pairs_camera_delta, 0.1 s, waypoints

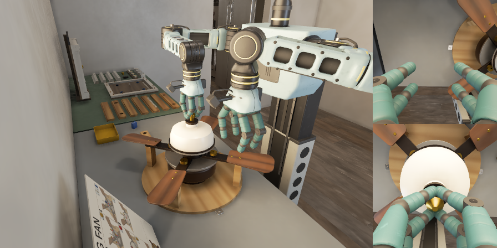R 20 -35 866, 1 89 46, -48 -40 78, 0, tips 19 -3 130, 19 7 131, -19 4 131, -19 -6 131. L 128 35 587, 1 89 46, -42 -41 81, 54, tips 19 35 131, 19 -35 131, -19 -35 131, -19 35 131. Base. Camera 631, -1 -89 -46

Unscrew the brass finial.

R: position x=-1 y=-1 z=+1 rotation rx=-0.6 ry=-38.9 rz=-19.8 grip=+1 thumb thumb_x=-1 thumb_y=+19 thumb_z=-12 index index_x=+0 index_y=-30 index_z=-20 middle middle_x=+0 middle_y=-29 middle_z=-21 ring ring_x=+0 ring_y=+31 ring_z=-21 | L: position x=+0 y=+1 z=+0 rotation rx=+0.1 ry=+0.0 rz=+0.1 grip=+1 thumb thumb_x=+0 thumb_y=+0 thumb_z=+0 index index_x=+0 index_y=+0 index_z=-1 middle middle_x=+0 middle_y=+0 middle_z=-1 ring ring_x=+0 ring_y=+0 ring_z=-1 | base forward=+1 left=+0 turn_left=+0.0
